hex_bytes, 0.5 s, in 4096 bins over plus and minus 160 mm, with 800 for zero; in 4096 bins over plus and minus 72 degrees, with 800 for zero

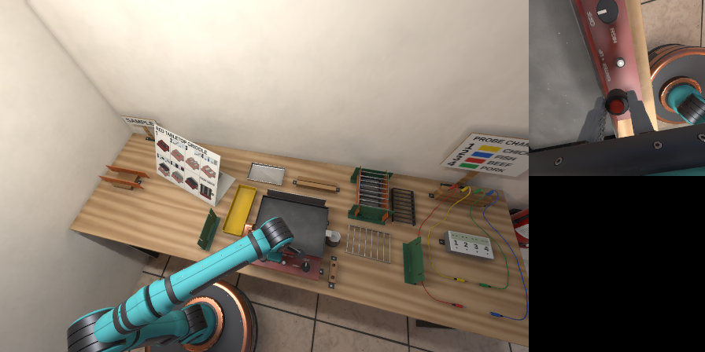R -14 925 217, -1 100 1, -25 1 -97, 29. Base. Camera 1957, -6 86 52, 100 7 0

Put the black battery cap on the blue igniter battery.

89183AA67800800800D41800800800
